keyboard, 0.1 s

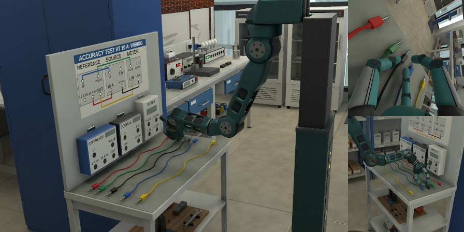R 21 699 1894, 43 55 72, 88 -42 -21, 28, tips 0 -23 153, 19 11 153, -19 11 153. Base. Camera 1535, -1 30 95, 100 5 0

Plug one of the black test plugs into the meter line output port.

> d1 f4 w2
